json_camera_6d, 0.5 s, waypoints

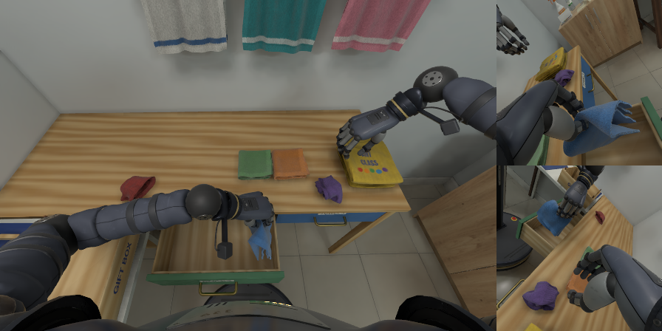R 300 -36 579, 0 58 81, -99 12 -8, 28, tips 15 25 124, 21 68 125, 4 69 125, -12 68 122, -28 71 109. L 37 164 580, 13 56 82, -95 29 -4, 6, tips 14 -34 124, 21 -56 125, 4 -54 127, -12 -48 122, -28 -50 109. Base. Head 0 54. Camera 1464, 0 -58 -81
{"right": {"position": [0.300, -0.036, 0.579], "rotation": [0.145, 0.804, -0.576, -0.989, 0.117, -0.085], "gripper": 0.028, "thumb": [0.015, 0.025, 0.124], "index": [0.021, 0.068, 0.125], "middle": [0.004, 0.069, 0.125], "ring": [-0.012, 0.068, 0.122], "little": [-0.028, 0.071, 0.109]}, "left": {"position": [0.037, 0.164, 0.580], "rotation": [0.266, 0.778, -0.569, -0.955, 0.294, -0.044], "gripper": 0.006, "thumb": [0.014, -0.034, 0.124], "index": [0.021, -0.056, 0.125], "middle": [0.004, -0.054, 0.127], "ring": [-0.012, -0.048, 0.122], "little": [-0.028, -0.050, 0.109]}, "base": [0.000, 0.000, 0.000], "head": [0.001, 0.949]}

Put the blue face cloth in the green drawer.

{"right": {"position": [0.300, -0.036, 0.579], "rotation": [0.145, 0.804, -0.577, -0.989, 0.117, -0.085], "gripper": 0.029, "thumb": [0.015, 0.025, 0.124], "index": [0.021, 0.068, 0.125], "middle": [0.004, 0.068, 0.125], "ring": [-0.012, 0.068, 0.121], "little": [-0.028, 0.070, 0.109]}, "left": {"position": [0.038, 0.228, 0.667], "rotation": [0.272, 0.777, -0.567, -0.953, 0.299, -0.048], "gripper": 0.000, "thumb": [0.019, -0.066, 0.110], "index": [0.020, -0.040, 0.118], "middle": [0.005, -0.043, 0.121], "ring": [-0.013, -0.048, 0.122], "little": [-0.027, -0.050, 0.109]}, "base": [0.000, 0.000, 0.000], "head": [0.002, 0.948]}
